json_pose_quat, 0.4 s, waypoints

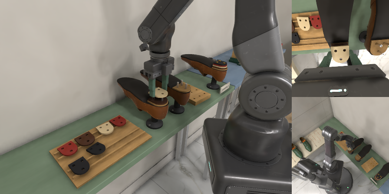R 336 -190 166, 0 0 -100, -62 -78 0, 56. Camera 305 464 519, 10 -86 -50, -99 -12 0
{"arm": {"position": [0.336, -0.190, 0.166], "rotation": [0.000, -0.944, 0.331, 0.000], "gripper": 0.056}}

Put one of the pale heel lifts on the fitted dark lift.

{"arm": {"position": [0.336, -0.189, 0.161], "gripper": 0.046}}
